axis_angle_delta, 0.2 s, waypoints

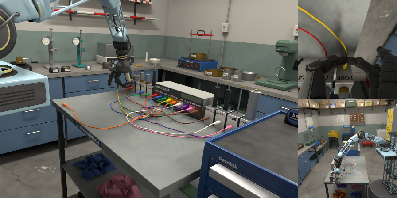R 871 340 884, 14 9 -99, 6 99 10, 0, tips 0 -15 159, 30 94 176, 0 8 160, -30 101 174. Base. Camera -106 -686 1242, 74 61 -29, 65 -76 6

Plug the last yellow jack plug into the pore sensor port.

position: 0.7 -0.1 0.2; rotation: 0.12 -0.84 0.52 0.5; thumb: 0.0 0.3 -0.3; index: 0.0 0.8 -0.4; middle: 0.0 -0.3 -0.2; ring: 0.0 0.5 -0.3
base: 0.0 0.0 0.0
